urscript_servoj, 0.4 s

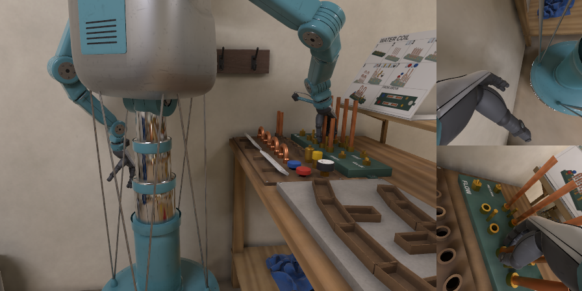R joints 28 57 -58 79 31 -42 62, 431 -448 818, -13 3 -99, 92 -38 -13, 20, tips 16 29 124, 22 62 125, 3 66 126. L joints -26 15 -15 74 5 -37 17, 70 255 622, -52 0 -85, -85 0 52, 96, tips 15 12 123, 21 -106 124, 4 -106 125. Torso joints 437. Base. Camera -720 -690 1078, 83 50 -25, 52 -85 0
servoj([0.4846, 1.0016, -1.0146, 1.3769, 0.5488, -0.7283, 1.0779]) # right
rq_move(201) # right
set_thumb([0.016, 0.029, 0.124]) # right
set_index([0.022, 0.062, 0.125]) # right
set_middle([0.003, 0.066, 0.126]) # right
servoj([-0.4566, 0.2549, -0.2641, 1.2951, 0.0864, -0.6528, 0.2924]) # left
rq_move(0) # left
set_thumb([0.015, 0.012, 0.123]) # left
set_index([0.021, -0.106, 0.124]) # left
set_middle([0.004, -0.106, 0.125]) # left
set_torso([0.437])
set_base([0.000, 0.000, 0.0000])

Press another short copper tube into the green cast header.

servoj([0.4867, 1.0051, -1.0155, 1.3765, 0.5612, -0.7265, 1.0695]) # right
rq_move(198) # right
set_thumb([0.015, 0.029, 0.124]) # right
set_index([0.022, 0.065, 0.125]) # right
set_middle([0.004, 0.065, 0.125]) # right
set_base([0.000, 0.000, -0.0002])
